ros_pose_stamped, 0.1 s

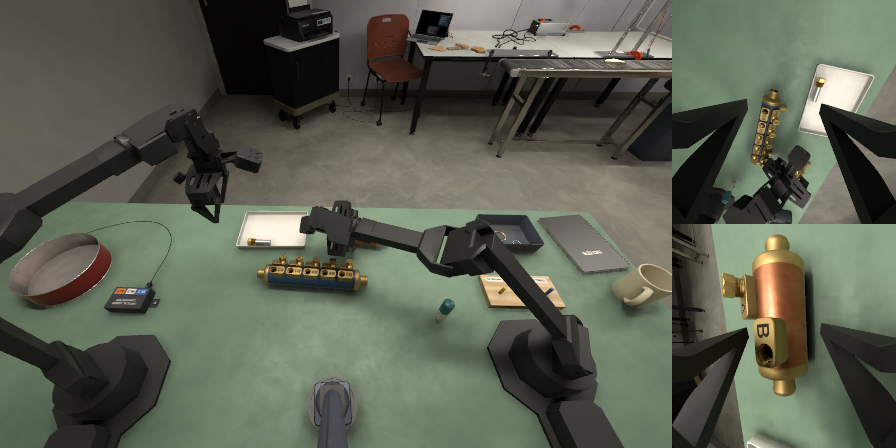R 418 -80 53, 38 -50 -78, -84 16 -51, 66. L 346 239 247, -6 3 -100, 99 9 -6, 66. Camera -82 -3 666, 66 -3 -75, -4 -100 0
right_pose: {position: {x: 0.4177, y: -0.0801, z: 0.0532}, orientation: {x: -0.555, y: 0.762, z: -0.334, w: 0.005}}
right_gripper: {position: 0.0660}
left_pose: {position: {x: 0.3463, y: 0.2391, z: 0.2471}, orientation: {x: -0.674, y: -0.738, z: 0.012, w: 0.033}}
left_gripper: {position: 0.0660}

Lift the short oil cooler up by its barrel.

right_pose: {position: {x: 0.4261, y: -0.0872, z: 0.0385}, orientation: {x: -0.555, y: 0.763, z: -0.331, w: 0.008}}
left_pose: {position: {x: 0.3464, y: 0.2389, z: 0.2471}, orientation: {x: -0.674, y: -0.738, z: 0.013, w: 0.033}}
